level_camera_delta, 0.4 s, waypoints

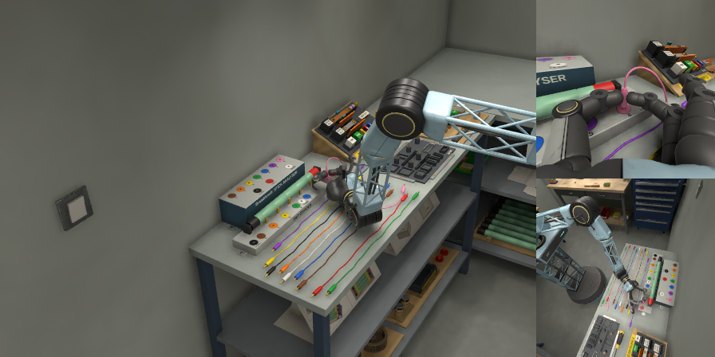R 134 1041 1705, -33 2 94, 94 0 33, 3, tips 0 -16 159, 30 95 176, 0 11 160, -30 95 176. Base. Camera 1099, -4 52 85, 100 7 0

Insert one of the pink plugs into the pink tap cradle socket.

R500514500499500499497t500519486i500500500m500472478r500500500 B500500500
